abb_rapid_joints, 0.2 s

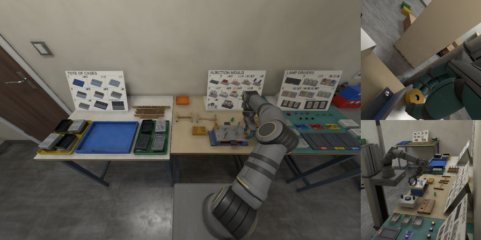R joints -135 -55 -141 63 -41 108 168, 430 -230 97, 0 0 -100, -100 -6 0, 21, tips 13 24 104, 20 57 105, 5 57 105. Torso joints 554. Base. Head 0 48. Camera 19 158 675, 67 0 -74, 0 -100 0
MoveAbsJ [-135.0,-55.3,-140.7,63.0,-40.9,108.5,167.7], vmax, fine, tool0;
g_MoveTo 20.6;
Set_thumb [13.0,23.8,103.9];
Set_index [19.8,56.9,104.7];
Set_middle [5.3,57.2,104.7];
Set_torso [554.5];
Set_base [0.0,0.0,0.0];
Set_head [0.0,48.0];

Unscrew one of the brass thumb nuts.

MoveAbsJ [-130.6,-47.4,-134.9,81.0,-55.1,97.4,148.3], vmax, fine, tool0;
g_MoveTo 6.0;
Set_thumb [13.9,36.7,100.0];
Set_index [19.2,49.3,103.2];
Set_middle [5.3,49.9,102.2];
Set_head [0.1,48.1];
